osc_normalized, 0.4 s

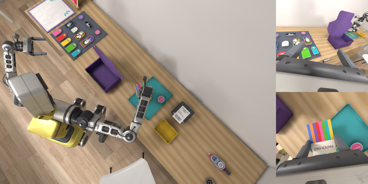R 365 -500 108, 23 21 -95, 53 -85 -6, 75. L 439 267 215, 48 -82 -31, -87 -50 0, 110. Base. Camera 93 -560 1130, 24 8 -97, 31 -95 0

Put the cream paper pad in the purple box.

[-0.262, 0.463, 0.071, -0.032, 0.073, -0.436, -0.30, 0.000, 0.000, 0.000, 0.000, 0.000, 0.000, -1.00, 0.000, 0.000, 0.000]
